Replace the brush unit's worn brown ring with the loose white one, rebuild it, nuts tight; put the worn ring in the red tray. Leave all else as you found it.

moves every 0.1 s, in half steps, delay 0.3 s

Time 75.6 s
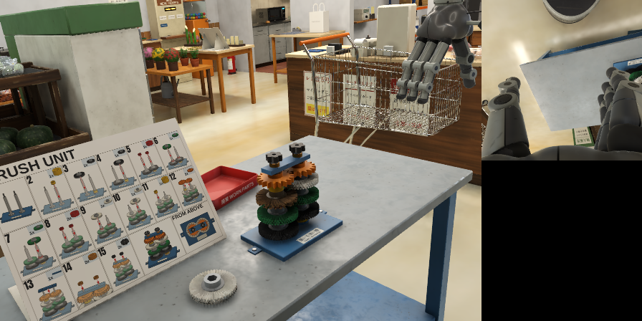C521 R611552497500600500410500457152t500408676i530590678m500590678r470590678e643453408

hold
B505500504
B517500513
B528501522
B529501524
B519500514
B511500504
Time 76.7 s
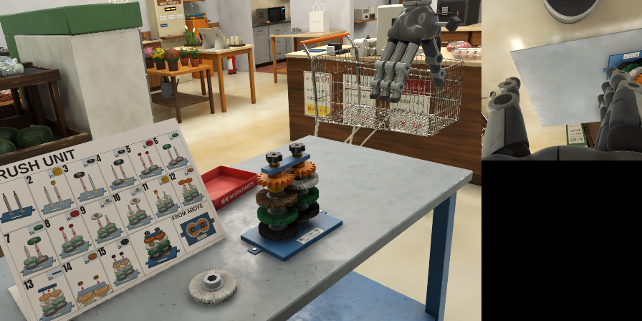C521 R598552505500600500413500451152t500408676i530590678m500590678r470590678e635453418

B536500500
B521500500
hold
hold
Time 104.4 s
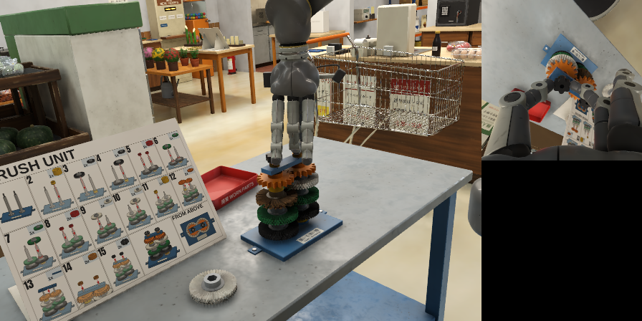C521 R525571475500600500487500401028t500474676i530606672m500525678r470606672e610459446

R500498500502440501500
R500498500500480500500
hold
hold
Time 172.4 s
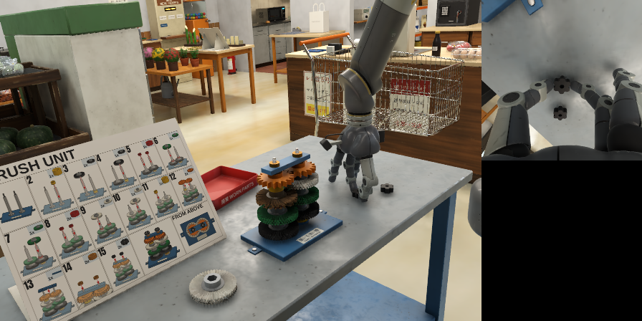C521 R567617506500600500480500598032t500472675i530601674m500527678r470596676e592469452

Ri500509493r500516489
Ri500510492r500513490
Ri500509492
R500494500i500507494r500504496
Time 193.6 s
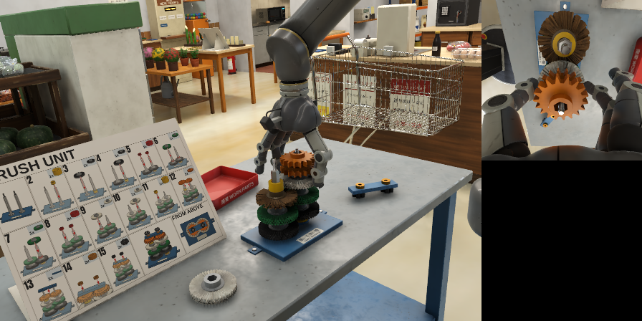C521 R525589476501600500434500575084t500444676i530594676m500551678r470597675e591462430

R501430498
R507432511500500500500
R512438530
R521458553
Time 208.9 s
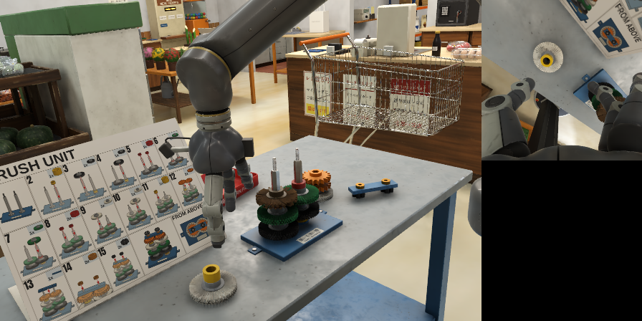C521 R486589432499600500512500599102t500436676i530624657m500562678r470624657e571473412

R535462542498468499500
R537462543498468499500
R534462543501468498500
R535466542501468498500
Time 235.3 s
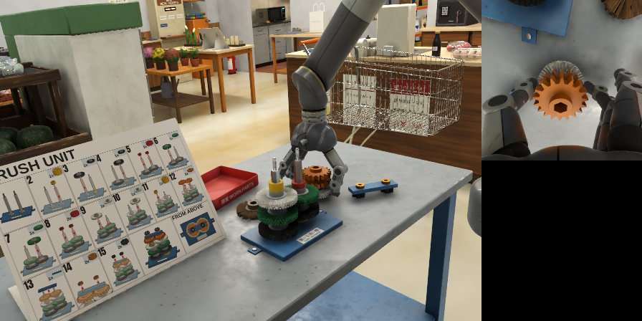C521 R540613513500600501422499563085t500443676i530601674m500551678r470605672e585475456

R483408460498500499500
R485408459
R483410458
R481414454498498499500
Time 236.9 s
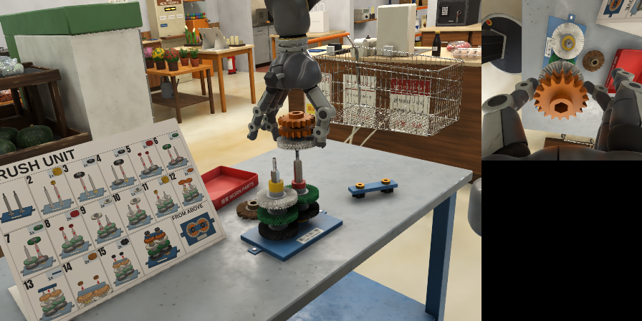C521 R525567475500600500422500562085t500444676i530599675m500551678r470608670e602457428

R500546503
R500534503
R501528498
R501528498
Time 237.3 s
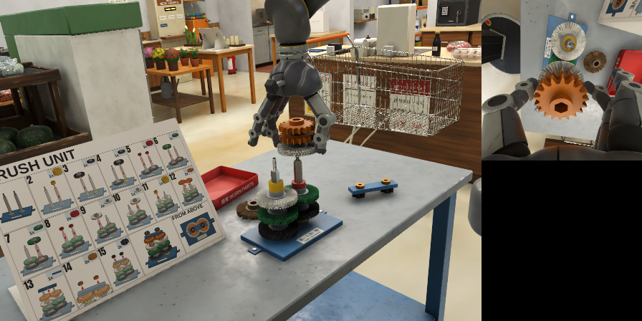C521 R525572475500600500422500562085t500444676i530599675m500551678r470608670e600458429

R500528500
R502528501
R502528501
R500528500e484508500
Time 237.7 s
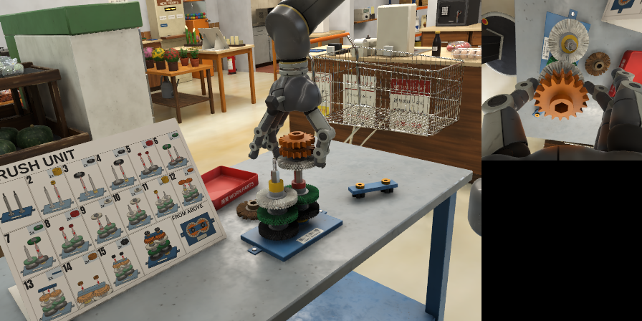C521 R525579476500600500422500562085t500444676i530599675m500552678r470608670e597459431

R501528498
R501526498
R502514501
R500504500
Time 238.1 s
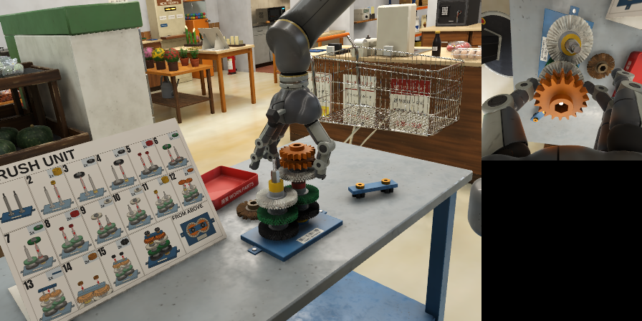C521 R525586476500600500422500562085t500444676i530599675m500552678r470608670e593461432

hold
hold
Rt500507500i500499500m500487499
Rt500502500m500495500
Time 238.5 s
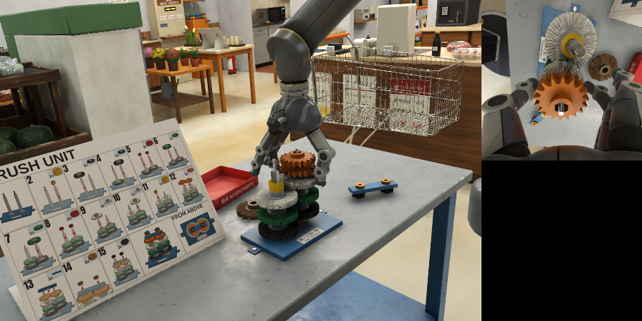C521 R525589476500600500422500562085t500444676i530599675m500552678r470608670e592462432

Rt500499500i500501500m500501500
Rt500498500i500501500m500502500
Rt500497500m500503500
Rt500496500m500504500
Rt500488500i500512492m500513500r500508494
Rt500487500i500515491m500515500r500507495
Rt500490500i500516490m500511500r500513490
Ri500515489r500510492
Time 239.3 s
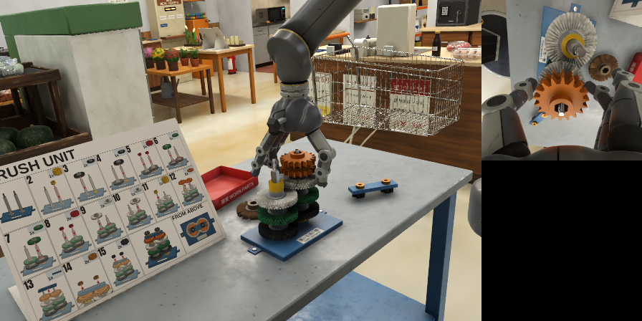C521 R525590475500600500422500562091t500441676i530599675m500555678r470608670e592462432

Ri500510492r500509492
Ri500508493r500506495
hold
hold
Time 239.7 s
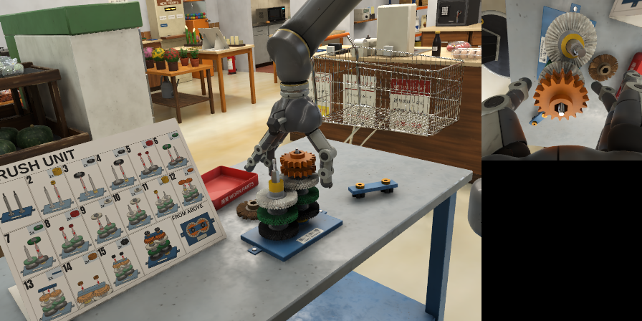C521 R525589475500600500422500562116t500429676i530616664m500569678r470619662e592462432

hold
Ri500501499
hold
hold
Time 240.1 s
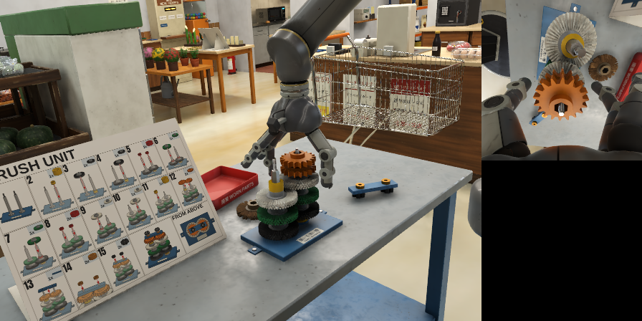C521 R525589475500600500422500562117t500429676i530624657m500569678r470624657e592462432

R500498500
R500486500
R500472500
R502464501
R503464500
R500466500
R500472500
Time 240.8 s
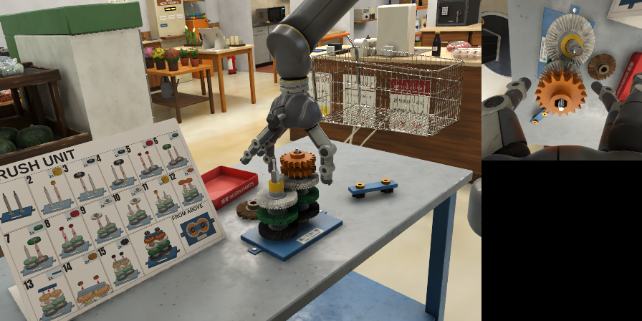C521 R525587475500600500422500562117t500429676i530625657m500569678r470624657e593461431

R500484500
hold
R500500500
hold
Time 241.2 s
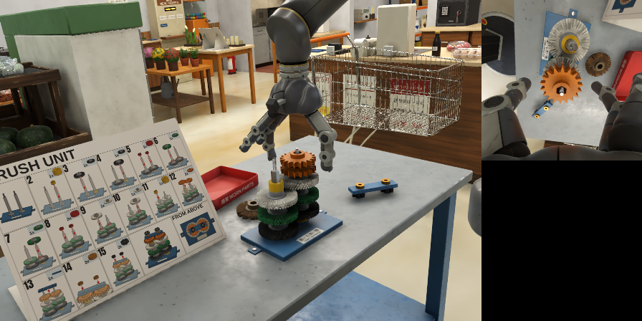C521 R525579475500600500422500562117t500429676i530625657m500569678r470624657e597459430

Rt500504500m500497500
Rt500512500m500489500
hold
Rt500509500m500489500
Rt500505500m500489500
Rt500504500m500489500
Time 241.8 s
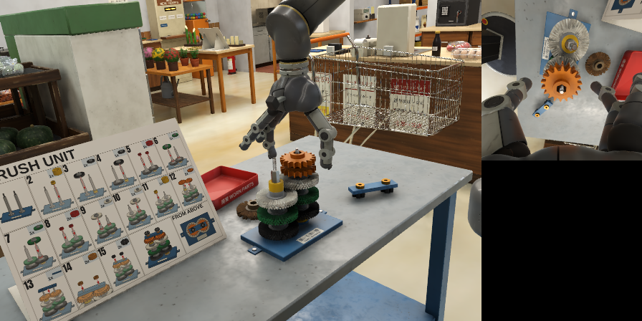C521 R525578475500600500422500562110t500432676i530625657m500566678r470624657e597459430

Rt500506500m500488500
Rt500508500m500488500
Rt500509500m500495500
Rt500509500m500500499
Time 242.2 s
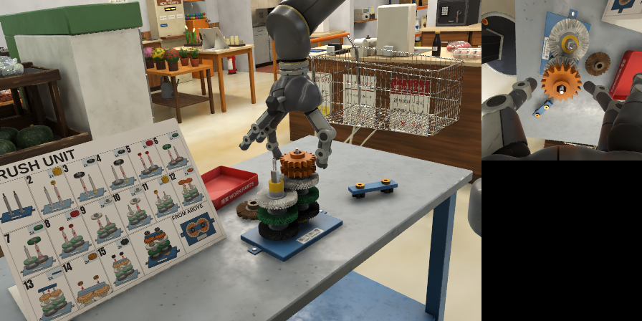C521 R525579475500600500422500562088t500441676i530625657m500552678r470624657e597459430

Rt500511500m500501500
Rt500501500i500499501m500493499
Rt500505499i500494505m500482497r500497503
Rt500509498i500493506m500472494r500493506
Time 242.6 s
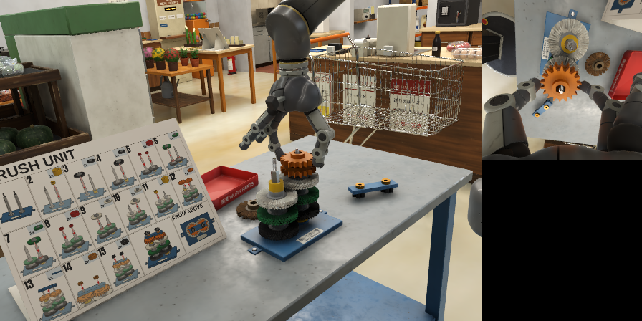C521 R525579476500600500422500562073t500449676i530625657m500545678r470624657e597459430

Rt500513498i500492506m500475495r500492507
Rt500515498i500492506m500475495r500492506
Ri500492506r500492506
Rt500515498i500492505r500492506
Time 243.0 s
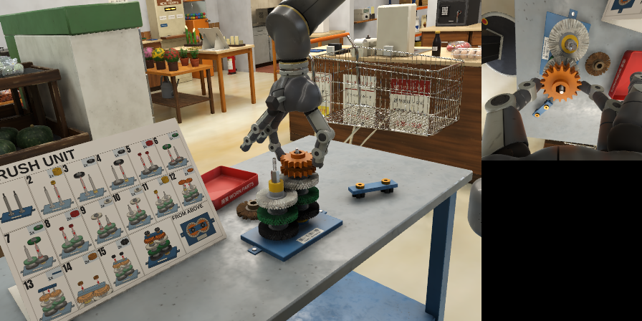C521 R525579476500600500422500562070t500450676i530620661m500543678r470622660e597459430

Ri500492505r500492505
Ri500492505r500493504
Ri500492505r500497502
Ri500492505r500495503
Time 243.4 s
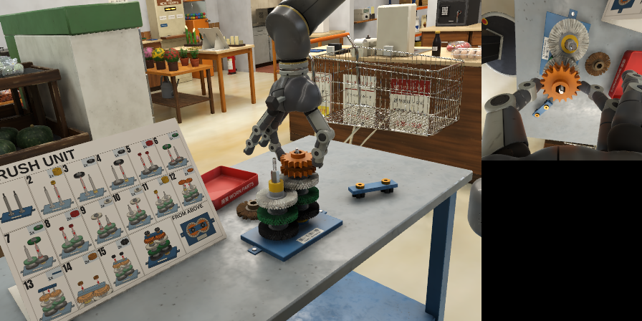C521 R525579476500600500422500562069t500450676i530611667m500543677r470612667e597459430

Ri500492504r500494503
Rr500497502
Rr500497501
Ri500497501r500497501
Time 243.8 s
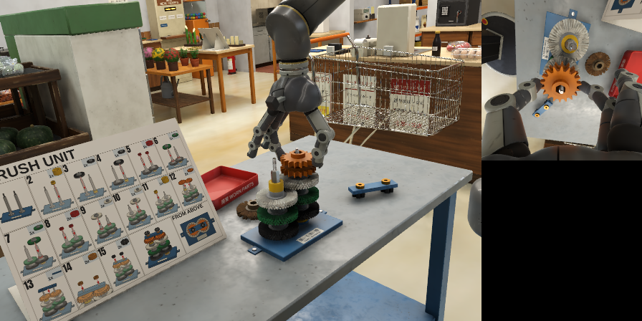C521 R525579476500600500422500562069t500450676i530602673m500543678r470606671e597459430

Rr500498501
Rr500497501
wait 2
Rr500497501
hold
R501496498
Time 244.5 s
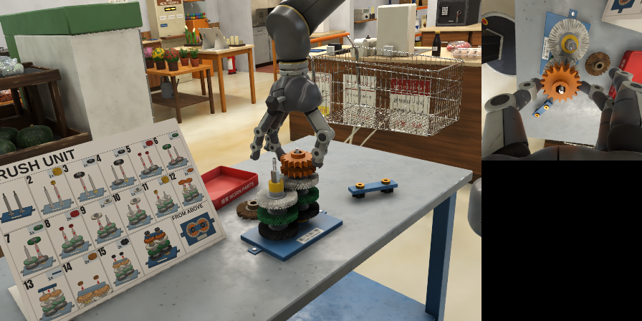C521 R525579476500600500422500562069t500450676i530594676m500543678r470596676e597459430

R501474498
R498450499
R492436494500504500500
R481438485500508500500
R459468464500514500500
R442502450498520499500
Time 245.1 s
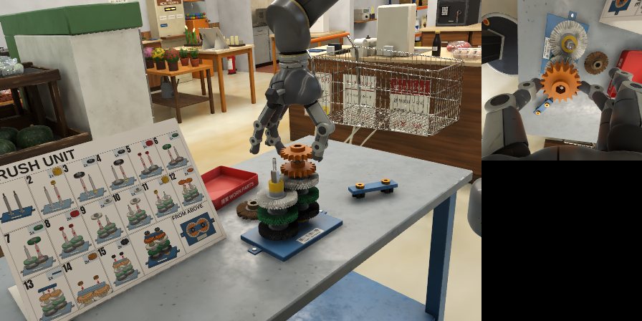C521 R525573475500600500422500562069t500450676i530594676m500543678r470595676e599458429

R446518453498520499500
R459516464500514500500
R481506482
hold
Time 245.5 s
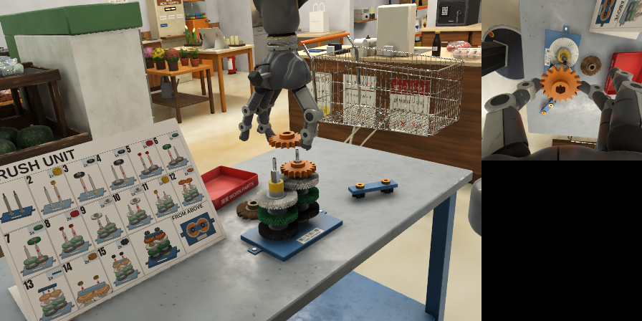C521 R517566468500600500429500570069t500450676i530594676m500542678r470595676e598458426

hold
hold
R499522502
R497544503
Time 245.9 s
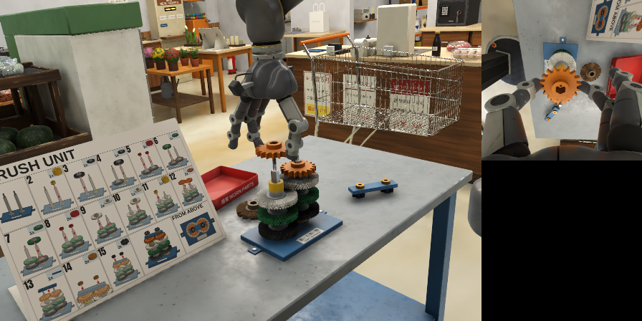C521 R511568463500600500433500575069t500450676i530594676m500542678r470595676e594459426

R497546503
R500536500
R503530500
R502528501
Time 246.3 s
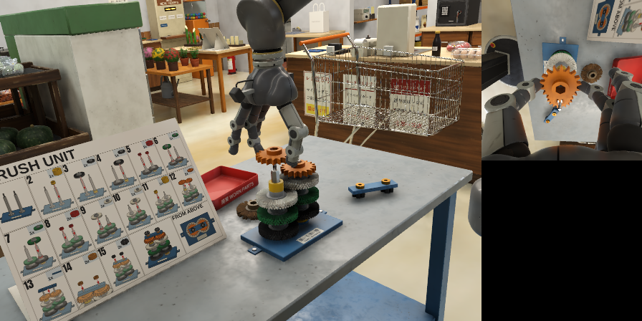C521 R511573464500600500433500575069t500450676i530594676m500542678r470595676e592460427

R500528500
R501528498
R500518500
R502508501
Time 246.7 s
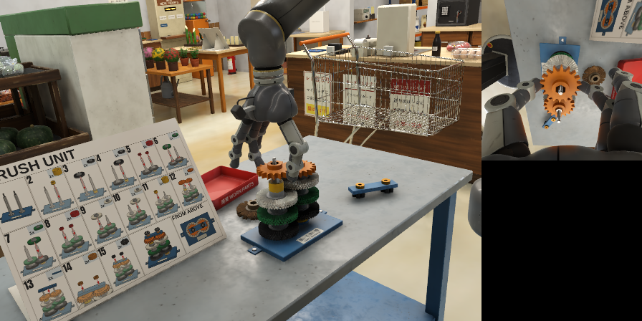C521 R511580464500600500433500575069t500450676i530594676m500542678r470595676e589462428

hold
hold
R500500500m500477496
Rt500507500m500489499
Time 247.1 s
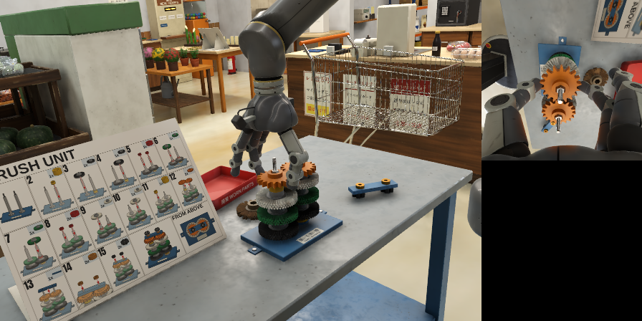C521 R511584464500600500433500575069t500450676i530594676m500542678r470595676e587463428

Rt500499500m500500501
Rt500498500m500501500
Rt500497500m500502499
Rt500497500m500503499
R500500500500502500500t500486502i500510495m500514500r500510495
Rt500481501i500519489m500521500r500519489
Rt500484500i500520489m500516500r500520488
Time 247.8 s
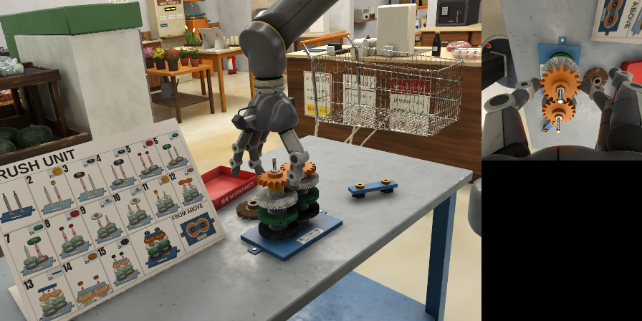C521 R511584464500600500433500575074t500448676i530594676m500545678r470595676e588463428

Rt500492499i500519487m500508500r500519487
Rt500498499i500512491r500513491
Rt500502499i500509493r500509493
Rt500504499
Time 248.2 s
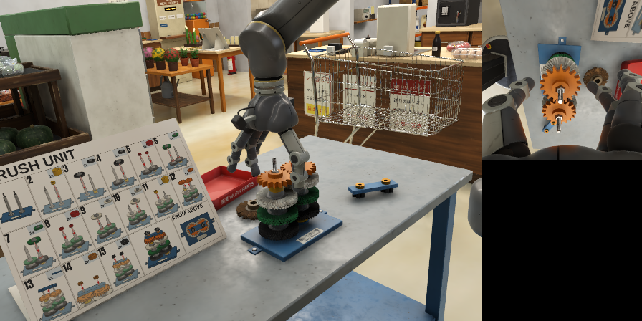C521 R511584464500600500434500575106t500433677i530610668m500562678r470610668e587463428

hold
Ri500501499r500501499
hold
hold
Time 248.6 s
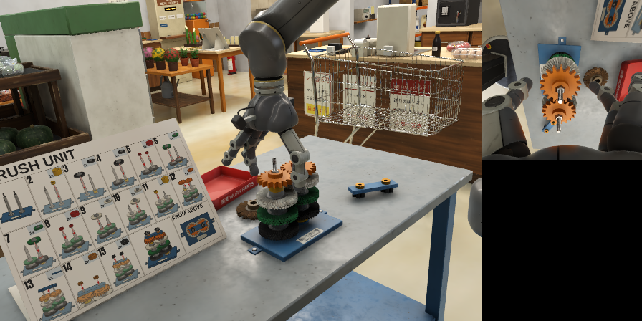C521 R511584464500600500434500575108t500433676i530624657m500564678r470624658e587463428

hold
R500470500t500504500m500495500
R502436501t500511500m500488500
R504414501m500488500
R509410505t500509500m500488500
R535428523498508499500t500506500m500488500
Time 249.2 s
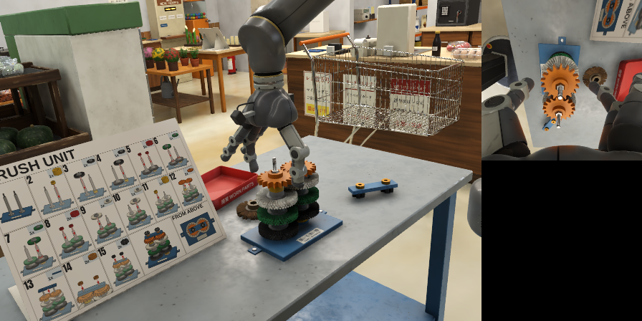C521 R511582464500600500434500575106t500434676i530625657m500563678r470624657e589462428

R567454544498514499500t500505500m500488500
R590486561500518500500t500506500m500488500
R599510565501522498500t500510500m500489500
R597534564500522497500t500511500m500495500
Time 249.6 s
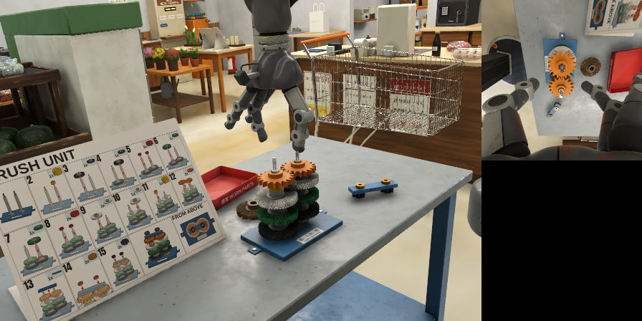C521 R517563467499600500437500578078t500445676i530625657m500547678r470624657e597458426

R594550562498522499500t500512500m500495500
R591558559500522500500t500507500m500499500
R590562558501522498500t500503499i500498502m500492498r500499501
R590564558501520498500t500503500i500499500m500499500r500501500
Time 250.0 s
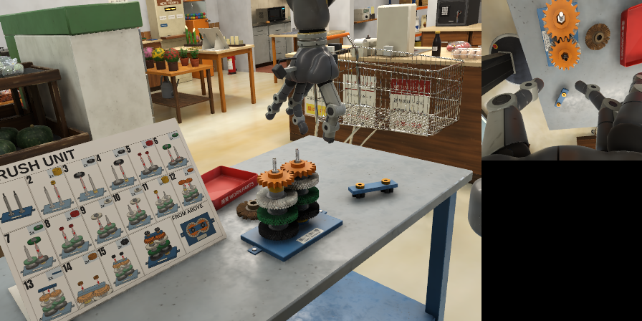C521 R538567482500600500450500587058t500455676i530625657m500536678r470624657e607455426

R588566559500520500500t500504499i500499501m500495499r500499500e490508525
R590564558500522500500t500509499i500496503m500489498r500496504
R585564554501522498500t500501500i500501499m500500501r500499500
R573570547501518498500t500501500m500505501r500504496
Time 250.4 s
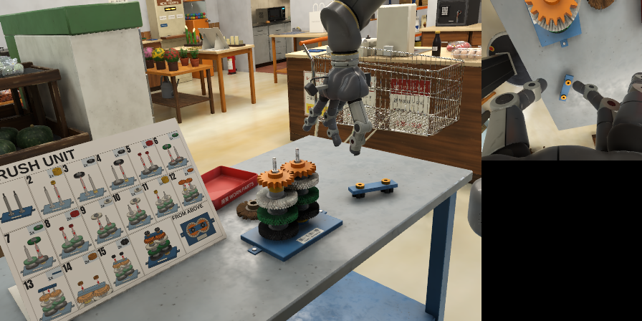C521 R555579493500600500463500593048t500460676i530624658m500531677r470624657e609455431

R553572536502512501500t500499501r500504496
R529556518502506501500
R509536505
R498516499
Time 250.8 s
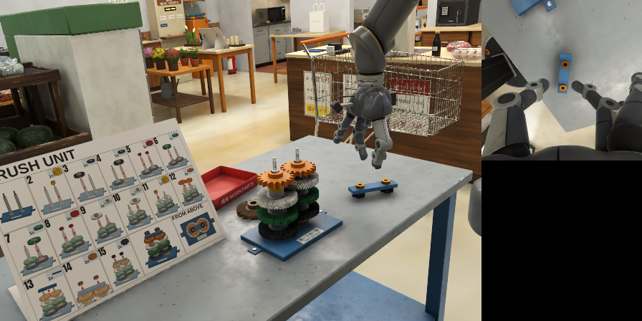C521 R575596506500600499479501598044t500464675i530623658m500531678r470623658e605458440

hold
hold
hold
R500520500
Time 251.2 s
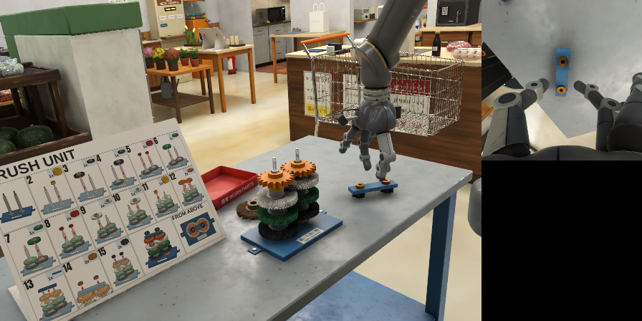C521 R577603507500600499481500598047t500464676i530624657m500534678r470624657e602461445

R499538502
R499544502
R500538500
R501530498
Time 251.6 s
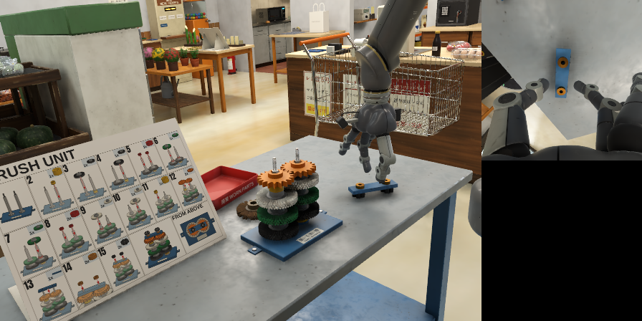C521 R577606507500600500481500598047t500464676i530624657m500534678r470624657e601462446

R500522500
R500512500
hold
hold
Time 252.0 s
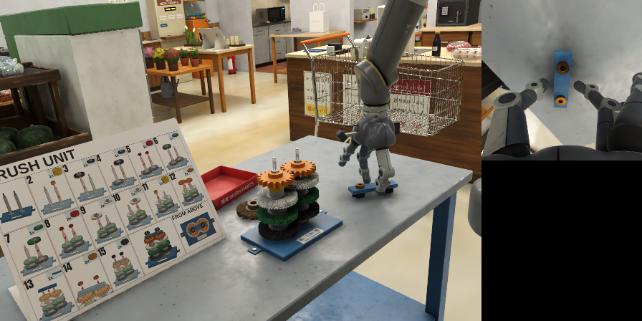C521 R577614507500600500480500598047t500464676i530624657m500534678r470624657e598466451

Rt500505500m500496500
Rt500512500m500488500
Rt500512500
Rt500504500m500497500
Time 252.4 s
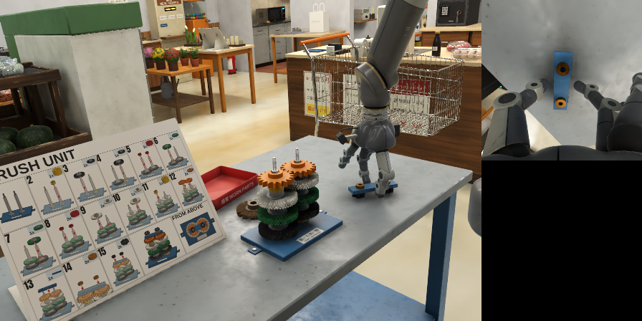C521 R577615507500600500480500598046t500464676i530624657m500534678r470624657e597466452

Rt500505498i500499502m500494498r500498502
Rt500509497i500494505m500486495r500494505
Rt500515495i500493506m500478492r500493506
Ri500490508r500492506
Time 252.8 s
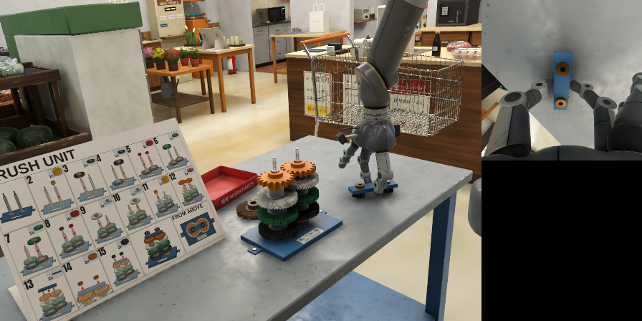C521 R577615507500600500480500598029t500473676i530624657m500525678r470624657e597466452

Rt500514495i500493505r500492506
Rt500514495i500496503r500492506
Ri500498501m500480492r500492505
Rr500492505
